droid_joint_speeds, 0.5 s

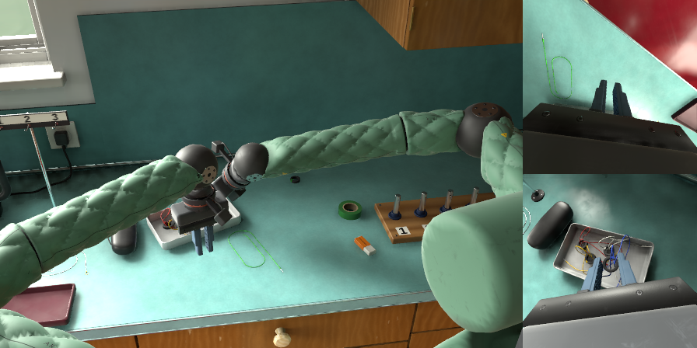R joints 98 15 -104 90 -112 44 46, 889 213 82, 49 45 -74, 68 -73 0, 28. L joints 102 58 -97 120 97 -89 72, 667 264 118, 0 0 -100, -19 98 0, 13. Torso joints 631. Camera -200 372 889, 80 -22 -56, -28 -96 -2

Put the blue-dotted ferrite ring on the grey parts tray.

[-0.09, -0.02, -0.04, -0.03, -0.12, -0.06, 0.06, 1.00, 0.00, 0.00, 0.00, 0.00, 0.00, 0.00, 0.00, 0.88, 0.000]
